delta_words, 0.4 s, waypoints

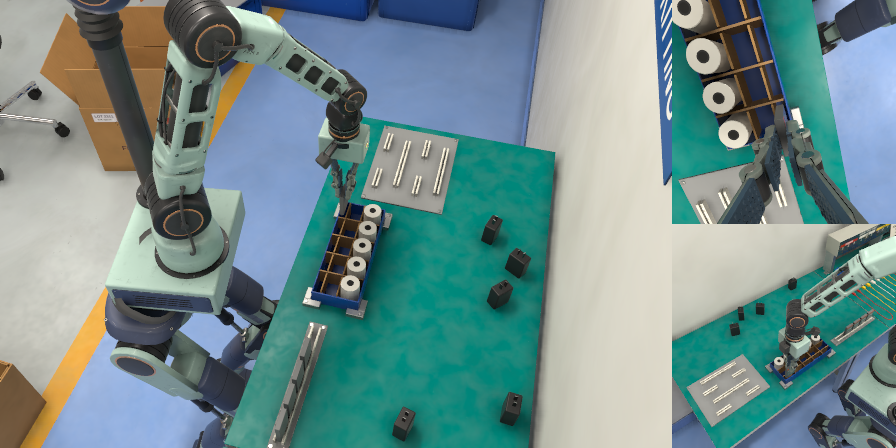R 13 1086 955, 0 100 1, -97 0 26, 9. Base. Camera 2000, 0 79 62, 100 0 0

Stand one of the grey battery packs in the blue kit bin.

R right 1 down 39 near 2 tipaway 0 close 9 B500500500
